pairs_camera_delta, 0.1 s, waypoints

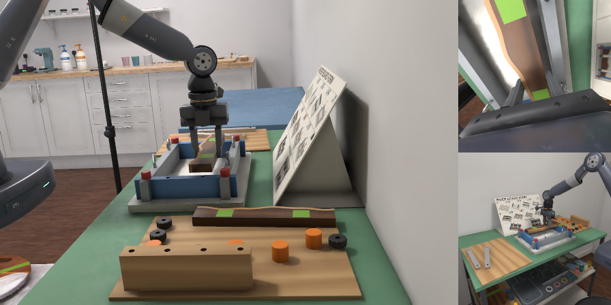R -53 1 1026, 6 96 28, 99 -3 -11, 45. Base. Camera 379, -7 -96 -28

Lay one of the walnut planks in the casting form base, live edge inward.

position x=+1 y=+11 z=+3 rotation rx=+0.3 ry=+0.0 rz=-0.1 grip=-10 | base forward=+0 left=-1 turn_left=+0.0
